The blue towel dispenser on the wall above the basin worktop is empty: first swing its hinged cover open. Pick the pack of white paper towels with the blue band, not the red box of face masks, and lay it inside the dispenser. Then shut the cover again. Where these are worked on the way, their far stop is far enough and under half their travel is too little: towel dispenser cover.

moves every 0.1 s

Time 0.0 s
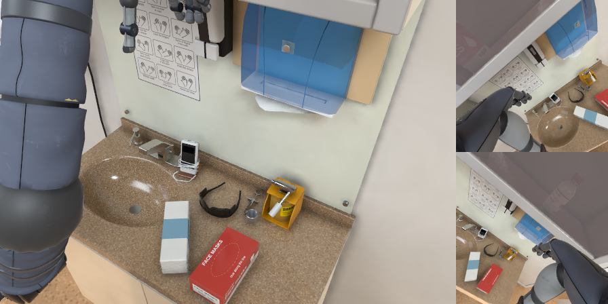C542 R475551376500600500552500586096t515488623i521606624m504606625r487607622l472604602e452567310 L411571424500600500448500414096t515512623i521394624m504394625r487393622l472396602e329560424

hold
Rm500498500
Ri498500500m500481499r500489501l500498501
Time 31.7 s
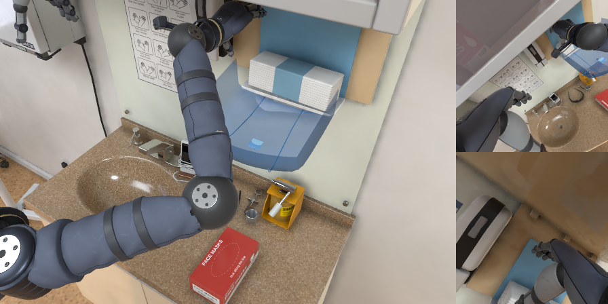C542 R502593465539568562544427552093t515493624i521601625m504600626r487601622l472601604e492614352 L411571424500600500448500414096t515512623i521394624m504394625r487393622l472396602e329560424

R449531504506506488500e500511513
R458545501507505488500e502520511
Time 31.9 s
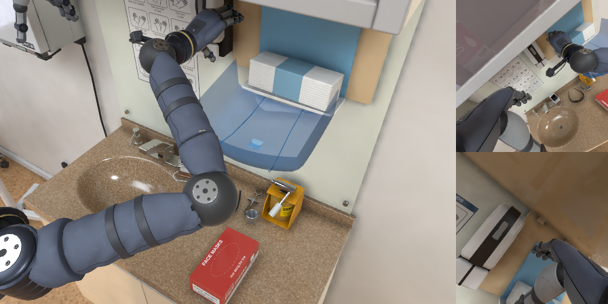C542 R491598465548561563540421546093t515493624i521601625m504600626r487601622l472601604e492616354 L411571424500600500448500414096t515512623i521394624m504394625r487393622l472396602e329560424

R467554499507504490500e502525511
R474560498506503491500e502529510
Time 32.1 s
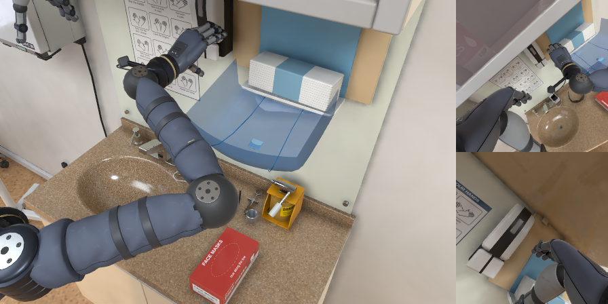C542 R483609465555553565535415540093t515493624i521601625m504600626r487601622l472601604e492622357 L411571424500600500448500414096t515512623i521394624m504394625r487393622l472396602e329560424

R479562497505502492500e502532508
R482564495505501492500e500533508
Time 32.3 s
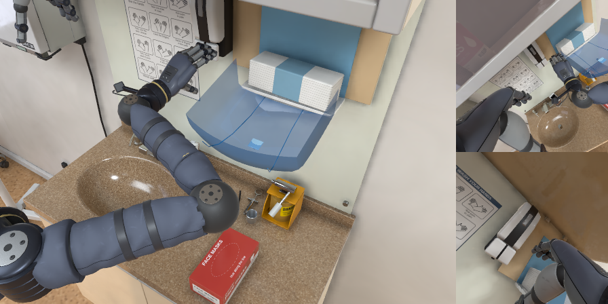C542 R478622464559546566530411535093t515493624i521601625m504600626r487601622l472601604e492629359 L411571424500600500448500414096t515512623i521394624m504394625r487393622l472396602e329560424

R485564493506501493500e499535506 Le500501501
R488564491506501493500e497537506
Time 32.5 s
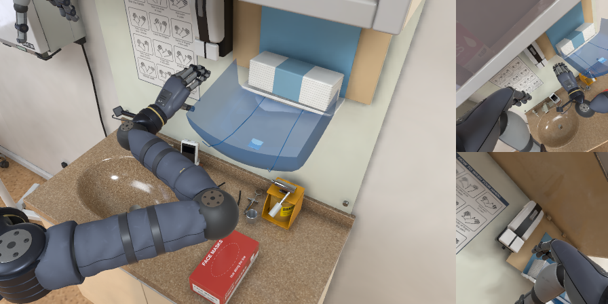C542 R475635462562539568525408530093t515493624i521601625m504600626r487601622l472601604e492636360 L411571424500600500448500414096t515512623i521394624m504394625r487393622l472396602e330560424

R492564487507501493500e497538501
R496563483508500492500e497536496
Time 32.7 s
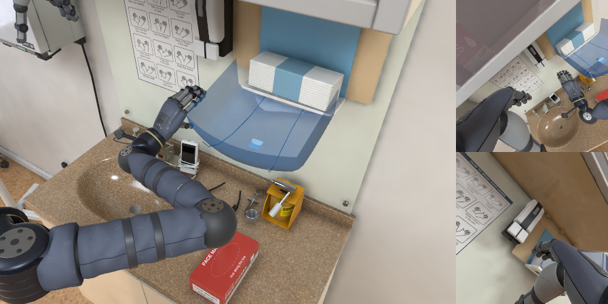C542 R473649459564532570520405524093t515493624i521601625m504600626r487601622l472601604e492645361 L411571424500600500448500414096t515512623i521394624m504394625r487393622l472396602e330560424

R502558476509500491500e498533489
R509551466511499491500e499529480
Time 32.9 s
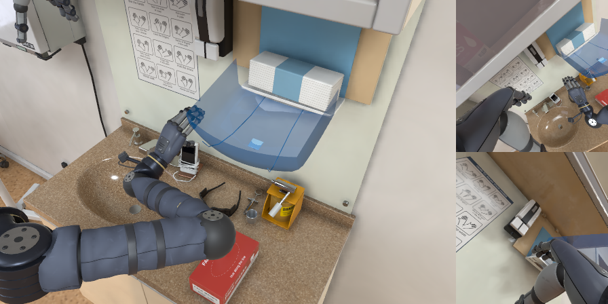C542 R473662455566522572514403518093t515493624i521601625m504600626r487601622l472601604e491652358 L411571425500600500448500414096t515512623i521394624m504394625r487393622l472396602e330560424

R518539458512499491500e503519469
R526523452512498490500
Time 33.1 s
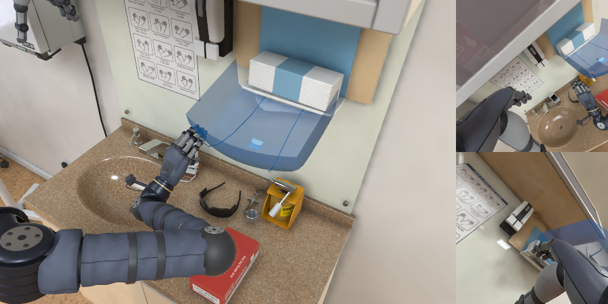C542 R477670446566511574507401508093t515493624i521601625m504600626r487601622l472601604e492657352 L411571425500600500448500414096t515512623i521394624m504394625r487393622l472396602e330560424

R530509452511498490500e505504453
R529498459508499492500e504498456
